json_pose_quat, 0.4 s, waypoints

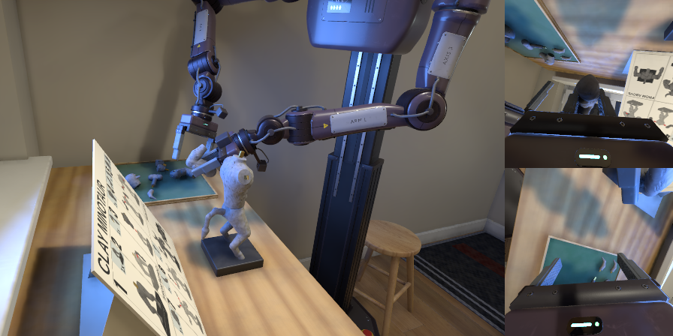R 357 -326 130, 37 9 -92, 93 -7 37, 107. L 440 -215 156, 55 -64 -54, 69 71 -14, 32. Base. Camera 1006 368 474, -76 -55 -36, -61 79 8
{"right": {"position": [0.357, -0.326, 0.130], "rotation": [0.096, 0.711, 0.675, 0.169], "gripper": 0.107}, "left": {"position": [0.440, -0.215, 0.156], "rotation": [0.420, 0.297, 0.824, -0.235], "gripper": 0.032}, "base": [0.000, 0.000, 0.000]}

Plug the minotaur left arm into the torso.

{"right": {"position": [0.333, -0.354, 0.108], "rotation": [0.187, 0.683, 0.704, 0.052]}, "left": {"position": [0.441, -0.207, 0.163], "rotation": [0.440, 0.402, 0.792, -0.135], "gripper": 0.000}}
